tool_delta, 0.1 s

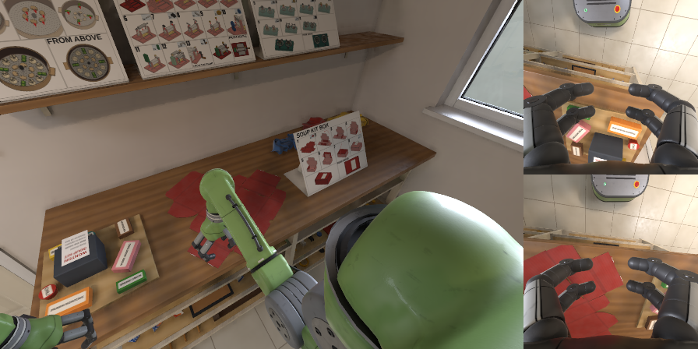R -132 629 369, -10 99 -9, -76 -13 -64, 44, tips 18 -30 130, 18 30 131, -18 30 131, -18 -30 130. L -423 630 122, 11 99 9, -76 14 -64, 43, tips 18 30 131, 18 -30 131, -18 -30 131, -18 30 131. Base. Head -40 41. Camera 772, 0 66 75, 100 0 0

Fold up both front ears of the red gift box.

R500499500500500500499i500500500m500500500r500500500 L500499500500500500500t500499500i500500500m500500500r500500500 B528445480
